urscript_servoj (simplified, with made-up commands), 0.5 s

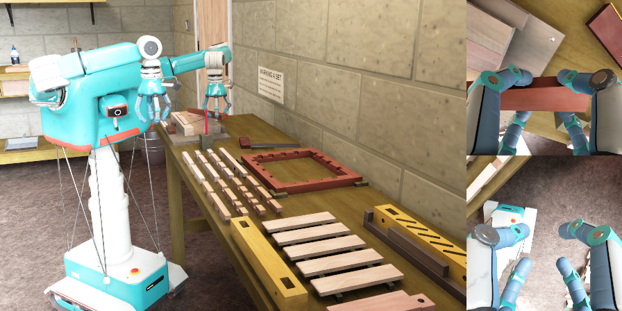R joints 102 58 -71 86 -74 101 -4, 512 -226 193, 0 0 -100, -56 -83 0, 43, tips 0 -29 123, 29 0 123, 0 28 123, -28 0 123. L joints 96 65 -74 110 -78 88 100, 446 214 110, 3 -1 -100, 83 56 2, 40, tips 0 27 122, 25 0 122, 0 -26 122, -29 0 123. Torso joints 313. Base. Camera 1435 -1226 508, -51 80 -31, 85 53 -2
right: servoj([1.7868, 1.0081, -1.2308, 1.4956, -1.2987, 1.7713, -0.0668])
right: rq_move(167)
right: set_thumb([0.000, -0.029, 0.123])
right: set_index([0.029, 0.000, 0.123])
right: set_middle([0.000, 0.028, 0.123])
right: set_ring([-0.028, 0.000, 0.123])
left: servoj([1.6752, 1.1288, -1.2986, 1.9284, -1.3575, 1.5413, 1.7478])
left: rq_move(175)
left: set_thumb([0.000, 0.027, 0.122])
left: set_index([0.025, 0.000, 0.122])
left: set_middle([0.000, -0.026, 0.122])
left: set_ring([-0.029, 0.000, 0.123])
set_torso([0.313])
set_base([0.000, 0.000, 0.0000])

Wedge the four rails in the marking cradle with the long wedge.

right: rq_move(166)
right: set_ring([-0.029, 0.000, 0.123])
left: servoj([1.7061, 0.8950, -1.2846, 2.1009, -1.3937, 1.4935, 1.6466])
left: rq_move(204)
left: set_thumb([0.000, -0.003, 0.105])
left: set_index([-0.011, 0.001, 0.098])
left: set_middle([-0.002, 0.011, 0.097])
left: set_ring([0.013, 0.001, 0.095])
set_base([0.000, 0.000, 0.0001])
